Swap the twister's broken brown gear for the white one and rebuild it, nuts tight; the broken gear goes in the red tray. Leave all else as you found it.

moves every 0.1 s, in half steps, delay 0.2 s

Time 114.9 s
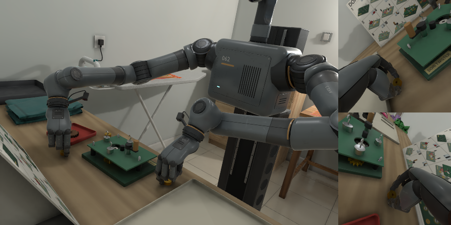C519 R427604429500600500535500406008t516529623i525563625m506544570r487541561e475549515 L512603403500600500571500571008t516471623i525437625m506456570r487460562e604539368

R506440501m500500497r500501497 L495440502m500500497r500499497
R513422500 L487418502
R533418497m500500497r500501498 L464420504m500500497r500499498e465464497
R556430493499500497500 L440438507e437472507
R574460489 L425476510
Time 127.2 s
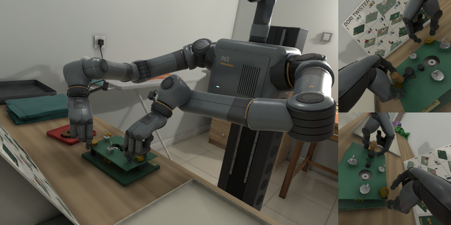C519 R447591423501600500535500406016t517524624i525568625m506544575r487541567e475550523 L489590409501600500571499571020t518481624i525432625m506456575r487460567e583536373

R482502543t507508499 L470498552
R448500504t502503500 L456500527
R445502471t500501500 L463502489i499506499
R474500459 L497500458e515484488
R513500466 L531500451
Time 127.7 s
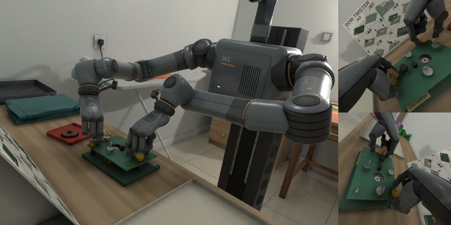C519 R450591430501600500535499406017t518525623i526572626m506544575r487541567e476550531 L489590415500600500571500571016t516476624i526430625m506456575r487460567e579538375

R542498497 L545498474i500499500
R551498527 L537498511t499495499
R525500543 L503500542
R488500536t503504500 L469500549
R457502504t501501500 L456500527t501501500i500504499
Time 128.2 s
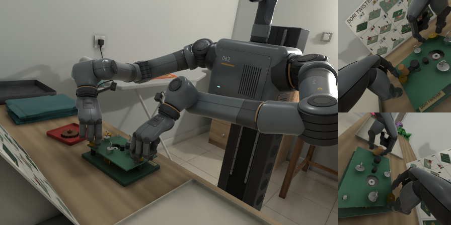C519 R453591426500600500535500406018t514521624i525568625m506544575r487541567e476551529 L494590409500600500571500571016t516476624i525431625m506456575r487460567e586536372

R450502471 L465500488t500501500i499506499
R474500459 L497500458i500502500e518488487
R512500464i500494499e497494476 L529500450e544486473
R542498497i500499500 L543500475
R550496529 L536498512t499495500
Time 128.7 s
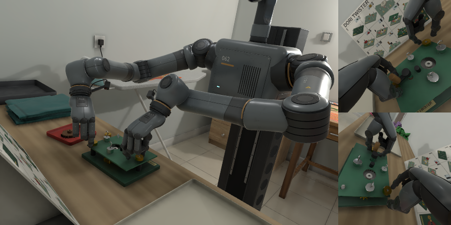C519 R446591425501600500535500406015t517524624i526569625m506544575r487541567e475550525 L487590411500600501571499571018t518479624i525432625m506456575r487460567e580537374

R525500543i500501500 L504500543t500498500
R488500536 L469500549i500499500
R457502504 L456500527i500503499
R449502473 L464500490i499506499
R471498457 L497500458i500502500e518488487
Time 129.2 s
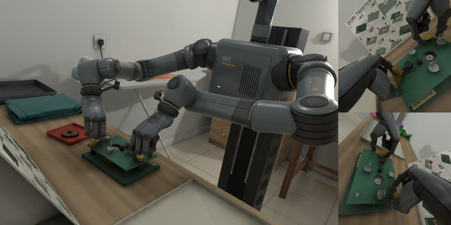C519 R451591431500600500535500406016t517524624i526570625m506544575r487541567e476550531 L490590415500600500571500571016t517476624i526429625m506456575r487460567e579538375

R509502462502498501500i500494499 L527502449e545486474
R523500494499484502500i500498500 L544500473e543494480
R522500523499470502500 L537498511t499495499e520502492
R512502524500466500500 L503500542e481508510
R504502509500468500500 L468500551i500499500e451508524
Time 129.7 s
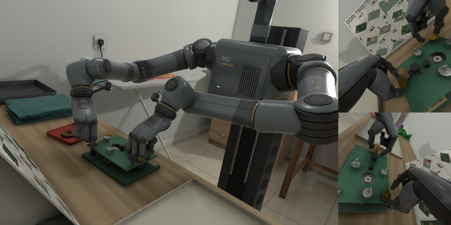C519 R449591425500600500543500410015t517524624i525568625m506544575r487541567e475549525 L493590408500600500571500571016t517477624i525432625m506456575r487460567e586536372

R498502499500480500500 L456502527i500503499
R498500499501492498500i500501500 L465502488t500501500
L498498461
L532498453
L544498473t498497500
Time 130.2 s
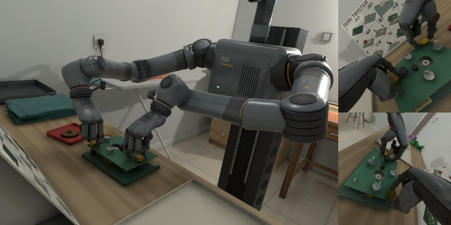C519 R450591427500600500560500420015t517524624i525569625m506544575r487541567e474549522 L487590412500600500571500571016t517477623i525431625m506456575r487460567e580537374

L536500510t499495500e518496491
L503502542t500498500
L469500549
L456500527
L464500490t500501500
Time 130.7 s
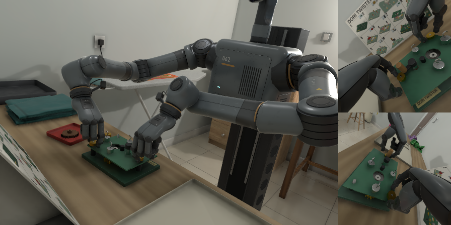C519 R450591427500600500560500420016t517524624i526569625m506544575r487541567e474549521 L493590411500600500570500571016t517476624i526429625m506456575r487460567e584537373

L498498461
L532498452e544488476
L544500473
L536500510t498495499
L504502540t500498500
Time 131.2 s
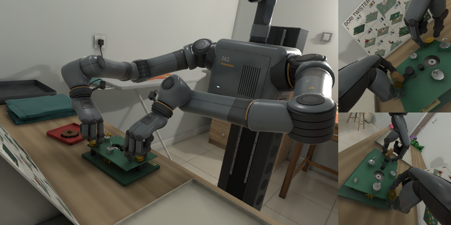C519 R450591427500600500559500420016t517524624i526569625m506544575r487541567e474549522 L490590409500600500571500571019t518480624i525431625m506456575r487460567e583536373

L469500549
R499500502 L456500527
L464500490
L498498461e516486488
L532498452
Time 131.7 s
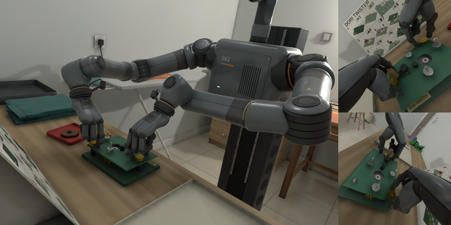C519 R450592427500600500560500420016t517524624i526569625m506544575r487541567e474549521 L489590414500600500571500571016t517476624i526430625m506456575r487460567e579538375

L544500473
L536500510t498496499
L504500540
L469500549
L455500528
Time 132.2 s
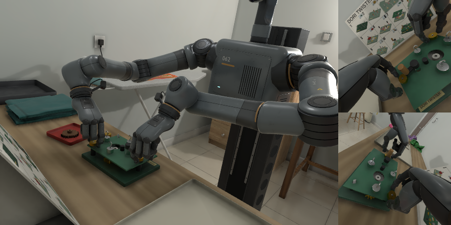C519 R450591427500600500559500420016t517524624i526569625m506544575r487541567e474549521 L494590410500600500571500571015t517476624i526431625m506456575r487460567e584537373

L464500492e476492510
L499498459e518486487
L532498449e547490475
L544500473e543496479
L535500507
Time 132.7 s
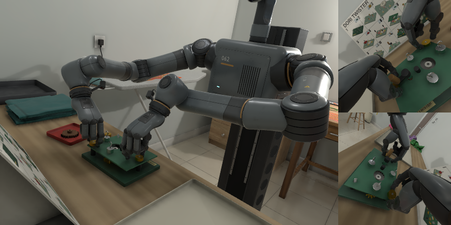C519 R450591427500600500559500420016t517524624i526569625m506544575r487541567e474549522 L487590411500600500571499570018t518478624i525431625m506456575r487460567e580536374

L501502523t500499500
L471500521
L476500512
L492500502
hold
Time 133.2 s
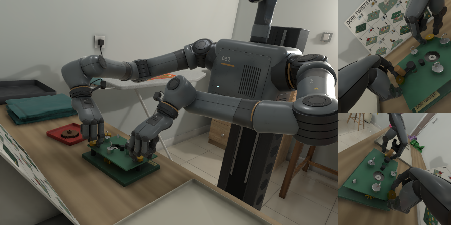C519 R450591427500600500560500420016t517524624i526569625m506544575r487541567e474549521 L491590411500600500571500571016t516476623i525431625m506456575r487460567e583537373

hold
hold
L499500502
L501500512
L503500529
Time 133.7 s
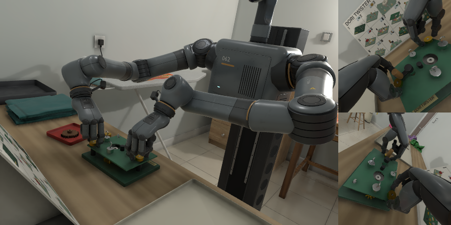C519 R450591427500600500559500420016t517524624i526569625m506544575r487541567e474549522 L490590411500600500571500571016t516476623i525431625m506456575r487460567e582537374

L492498523
L476498499
L485500469
L516500449e534484479
L538500462e544488476
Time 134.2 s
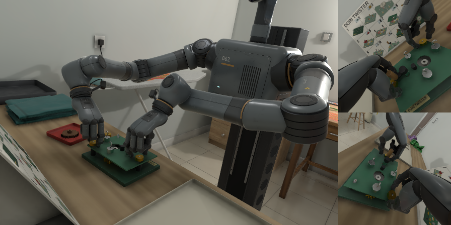C519 R450591427500600500559500420016t517524624i526569625m506544575r487541567e474549522 L488590414500600500571500571016t516476623i525431625m506456575r487460567e578538376

L545500492e533498486
L522502527
L484500548498500499500
L461500540
L457500513
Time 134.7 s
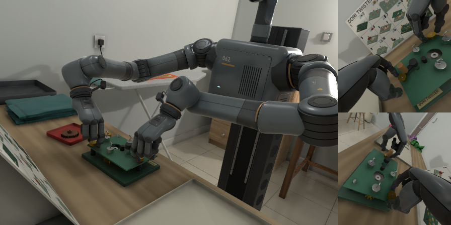C519 R451591427500600500560500420016t517524624i526569625m506544575r487541567e474549521 L494590411500600500570500571017t517476624i526429625m506456575r487460567e583537374

L480498474
L517498450
L541500461e547490475
L543502491e534492482
L519502528
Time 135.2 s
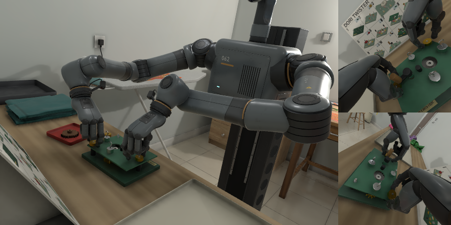C519 R450591427500600500559500420016t517524624i526569625m506544575r487541567e474549522 L490590409500600500571500571019t518479624i525431625m506456575r487460567e584536373

L483500550
L461498540
L457500513
R501500503 L479498475
L517498450
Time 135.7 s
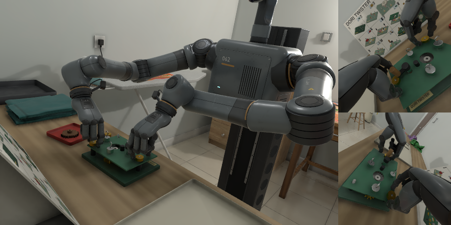C519 R450591427500600500560500420016t517524624i526569625m506544575r487541567e474549521 L490590414500600500570500571017t517476624i526429625m506456575r487460567e580538375

L541500461e550490474
L544502489e533494484
L519502528t500498500e500502500
L483500550
L461498540i500501500
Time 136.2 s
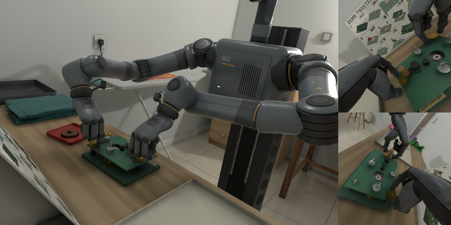C519 R450591427500600500559500420016t517524624i526569625m506544575r487541567e474549522 L494590408500600500571500571016t517477624i525431625m506456575r487460567e586536372

L459500512
L480498474i500503500
L517498450i500501500
L539500460
L544502489e536494483
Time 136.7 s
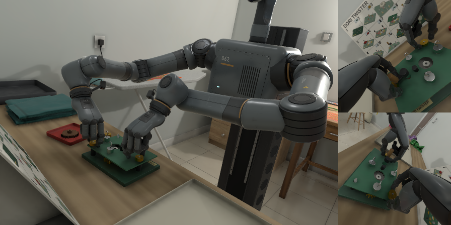C519 R450592427500600500559500420016t517524624i526569625m506544575r487541567e474549522 L487590412501600499571500571016t517476624i525431625m506456575r487460567e579537375

L521502529
L484500551
L461500540i500501500
L457500513
L480498474
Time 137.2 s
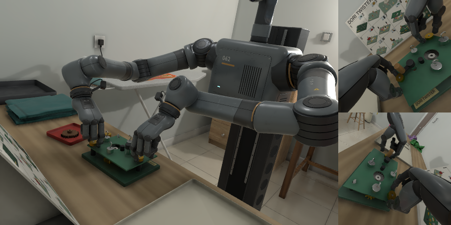C519 R450592427500600500560500420016t517524624i526569625m506544575r487541567e474549522 L491590414500600500570500571018t517476624i526427626m506456575r487460567e580538375

L517498450e536488478
L541500461e548488473
L543502491
L519500528
L483498550
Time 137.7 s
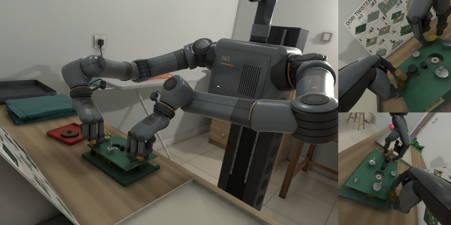C519 R450591427500600500559500420016t517524624i526569625m506544575r487541567e474549522 L491590408500600500571500571017t517478624i525431625m506456575r487460567e584536372

L461500540
L458500511
L479500484500492500500i500503499
L512502481502478501500e500500500
L524502488499468502500
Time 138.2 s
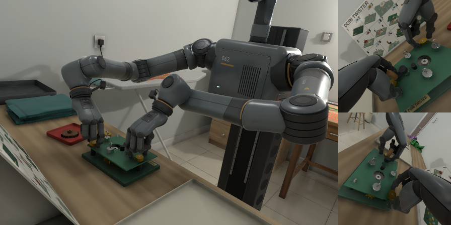C519 R450592427500600500559500420016t517524624i526569625m506544575r487541567e474549522 L487590414501600499571500571016t517476624i526431625m506456575r487460567e578538376

L515500497499464502500
L504500502500472500500
L499500502499486497500
L500500500
L500500500500500500500
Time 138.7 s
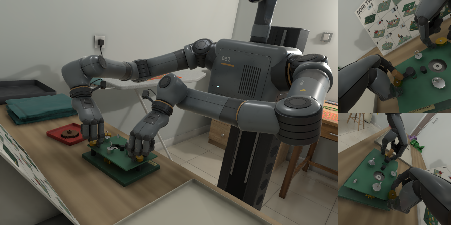C519 R450591427500600500559500420016t517524624i526569625m506544575r487541567e474549522 L490590412500600500550500587015t517476624i525432625m506456575r487460567e576540378

hold
Rt500506500i500494500 Lt500495500i500503501
hold
Ri500494500 Lt500495500i500505500
Rt500503499i500496499 Lt500498500i500502500
